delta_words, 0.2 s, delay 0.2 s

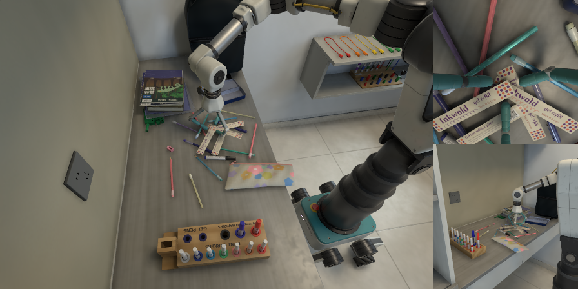R -36 711 623, -3 100 -1, 99 3 15, 43, tips 0 -28 167, 24 14 167, -24 14 168. Base. Camera 697, -2 79 61, 100 3 0

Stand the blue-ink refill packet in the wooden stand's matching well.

R right 0 close 22t500513500i490494500m511494500 B500500500
